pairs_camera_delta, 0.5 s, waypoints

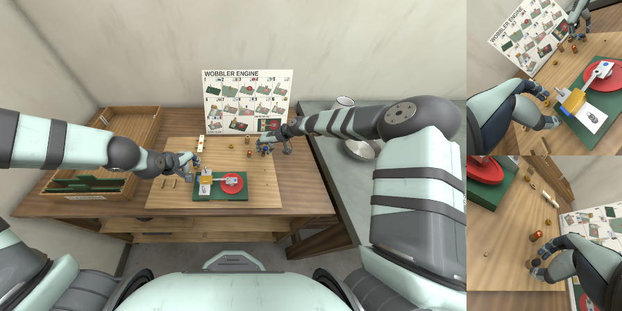R 139 -21 704, 1 62 79, -87 -38 30, 26, tips 13 20 104, 20 59 105, 5 59 105, -9 34 55. L -141 54 552, 15 62 77, -18 78 -60, 43, tips 13 -11 105, 20 -67 106, 5 -68 105, -8 -34 55. Base. Head 0 53. Camera 596, 0 -60 -80

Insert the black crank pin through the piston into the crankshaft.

R: position x=+0 y=+2 z=+1 rotation rx=-0.4 ry=-0.1 rz=+0.7 grip=-10 thumb thumb_x=+0 thumb_y=+4 thumb_z=+0 index index_x=+0 index_y=-5 index_z=+0 middle middle_x=+0 middle_y=-5 middle_z=+0 ring ring_x=+1 ring_y=+0 ring_z=+1 | L: position x=+1 y=+1 z=+0 grip=+1 thumb thumb_x=+0 thumb_y=+0 thumb_z=+0 index index_x=+0 index_y=+0 index_z=+0 middle middle_x=+0 middle_y=+0 middle_z=+0 ring ring_x=+0 ring_y=+0 ring_z=+0 | base forward=+0 left=+0 turn_left=+0.0
